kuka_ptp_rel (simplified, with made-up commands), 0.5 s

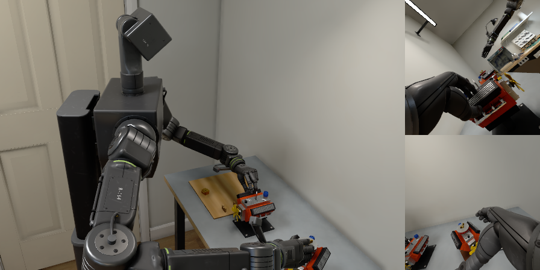R joints -38 79 25 108 134 -35 -1, 449 -327 274, 1 81 -58, 100 -1 1, 81, tips 12 -21 97, 17 101 98, 3 101 98, -11 101 96, -23 96 79. L joints 6 42 -30 95 133 -41 -99, 447 114 116, 29 -67 -68, -28 62 -73, 22, tips 13 -22 104, 20 -57 105, 4 -57 105, -9 -36 47, -18 -35 43. Torso joints 816. Base. Camera 206 -1035 940, 4 89 -45, 100 -4 2

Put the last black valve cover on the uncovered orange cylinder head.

R: PTP_REL {A1 -0.11, A2 -0.12, A3 0.18, A4 0.07, A5 -0.15, A6 -0.05, A7 0.09}
L: PTP_REL {A1 -0.90, A2 1.51, A3 1.06, A4 1.61, A5 0.52, A6 -0.06, A7 0.67}
L: GRIP(37.1)
L: SET_thumb({thumb_x 0.2, thumb_y 7.9, thumb_z 0.1})
L: SET_index({index_x 0.1, index_y -7.8, index_z 0.2})
L: SET_middle({middle_x 0.1, middle_y -8.0, middle_z 0.3})
L: SET_ring({ring_x 0.1, ring_y 1.7, ring_z 4.9})
L: SET_little({little_x 0.1, little_y 1.5, little_z 3.0})
